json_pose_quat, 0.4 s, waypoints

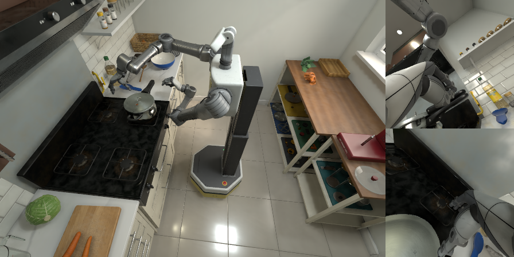R 761 -46 1143, -11 -2 -99, 98 14 -11, 104, tips 9 -10 133, 25 112 135, 6 113 135, -11 113 131. L 506 -266 1064, 96 -4 -26, -26 1 -97, 0, tips 19 -49 130, 27 -58 136, 6 -49 132, -12 -55 131. Base. Camera 139 913 1935, 7 -64 -77, -99 -10 -1
{"right": {"position": [0.761, -0.046, 1.143], "rotation": [0.033, -0.655, -0.754, 0.043], "gripper": 0.104, "thumb": [0.009, -0.010, 0.133], "index": [0.025, 0.112, 0.135], "middle": [0.006, 0.113, 0.135], "ring": [-0.011, 0.113, 0.131]}, "left": {"position": [0.506, -0.266, 1.064], "rotation": [0.420, -0.551, 0.571, -0.440], "gripper": 0.000, "thumb": [0.019, -0.049, 0.130], "index": [0.027, -0.058, 0.136], "middle": [0.006, -0.049, 0.132], "ring": [-0.012, -0.055, 0.131]}, "base": [0.000, 0.000, 0.000]}

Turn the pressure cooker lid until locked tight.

{"right": {"position": [0.824, 0.021, 1.133], "rotation": [0.039, -0.610, -0.790, 0.053]}, "left": {"position": [0.506, -0.266, 1.063], "rotation": [0.419, -0.551, 0.572, -0.440], "thumb": [0.017, -0.043, 0.132], "index": [0.027, -0.057, 0.135], "middle": [0.007, -0.053, 0.134]}}
